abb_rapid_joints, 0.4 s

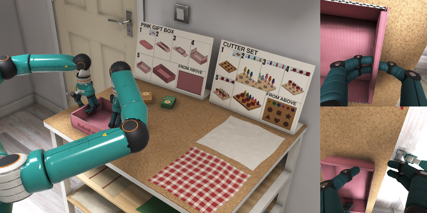R joints 119 62 -68 91 99 -99 -138, 558 -162 118, 1 1 -100, -96 -26 -1, 60, tips 0 -39 138, 12 38 139, -12 38 138. L joints 117 49 -77 70 -85 91 143, 626 136 36, -1 0 -100, -11 99 0, 5, tips 0 14 129, 12 -8 130, -12 -9 131. Torso joints 343. Base. Camera -197 -973 897, 65 55 -53, 64 -76 0
T_ROB_R: MoveAbsJ [118.7,61.9,-67.5,90.8,98.8,-99.2,-138.3], vmax, fine, tool0;
T_ROB_R: g_MoveTo 59.9;
T_ROB_R: Set_thumb [0.0,-39.2,137.7];
T_ROB_R: Set_index [11.5,37.8,138.5];
T_ROB_R: Set_middle [-11.5,37.7,138.5];
T_ROB_L: MoveAbsJ [117.3,49.1,-76.9,70.1,-84.9,90.6,143.4], vmax, fine, tool0;
T_ROB_L: g_MoveTo 4.9;
T_ROB_L: Set_thumb [0.0,13.6,129.0];
T_ROB_L: Set_index [11.5,-7.7,130.5];
T_ROB_L: Set_middle [-11.5,-9.1,130.9];
Set_torso [342.6];
Set_base [0.0,0.0,0.0];

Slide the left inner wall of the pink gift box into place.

T_ROB_R: g_MoveTo 60.3;
T_ROB_R: Set_index [11.5,38.2,138.9];
T_ROB_R: Set_middle [-11.5,37.3,138.7];
T_ROB_L: MoveAbsJ [117.4,48.1,-77.0,67.6,-85.1,90.7,142.1], vmax, fine, tool0;
T_ROB_L: Set_thumb [0.0,14.6,129.0];
T_ROB_L: Set_index [11.5,-8.9,130.5];
T_ROB_L: Set_middle [-11.5,-10.1,130.8];
Set_base [0.1,0.0,0.0];
